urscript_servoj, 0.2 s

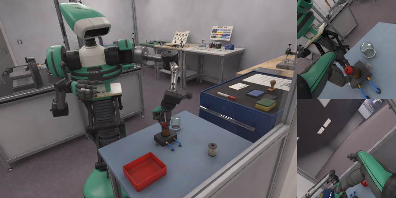R joints 7 10 -20 137 33 -47 73, 420 36 353, 16 99 -4, 98 -15 8, 96, tips 15 -12 123, 21 106 124, 4 106 125, -13 107 122, -28 104 102. L joints 89 51 -103 73 114 -105 -144, 429 330 103, 1 -1 -100, 97 25 0, 26, tips 15 -26 124, 24 -68 126, 6 -65 125, -10 -40 66, -21 -39 59. Torso joints 330. Base. Camera 1204 127 611, -90 15 -41, 20 98 -7
servoj([0.1279, 0.1697, -0.3493, 2.3935, 0.5840, -0.8258, 1.2717]) # right
rq_move(0) # right
set_thumb([0.015, -0.012, 0.123]) # right
set_index([0.021, 0.106, 0.124]) # right
set_middle([0.004, 0.106, 0.125]) # right
set_ring([-0.013, 0.107, 0.122]) # right
set_little([-0.028, 0.104, 0.102]) # right
servoj([1.5570, 0.8971, -1.7910, 1.2738, 1.9922, -1.8264, -2.5192]) # left
rq_move(186) # left
set_thumb([0.015, -0.026, 0.124]) # left
set_index([0.024, -0.068, 0.126]) # left
set_middle([0.006, -0.065, 0.125]) # left
set_ring([-0.010, -0.040, 0.066]) # left
set_little([-0.021, -0.039, 0.059]) # left
set_torso([0.330])
set_base([0.000, 0.000, 0.0000])

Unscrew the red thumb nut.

servoj([0.1280, 0.1686, -0.3507, 2.3938, 0.5818, -0.8264, 1.2722]) # right
servoj([1.5401, 0.9319, -1.7638, 1.2690, 2.0470, -1.7821, -2.3910]) # left
rq_move(233) # left
set_thumb([0.016, -0.040, 0.121]) # left
set_index([0.023, -0.061, 0.124]) # left
set_middle([0.006, -0.061, 0.123]) # left
set_ring([-0.010, -0.040, 0.063]) # left
set_little([-0.021, -0.039, 0.056]) # left
set_base([0.000, 0.000, 0.0001])
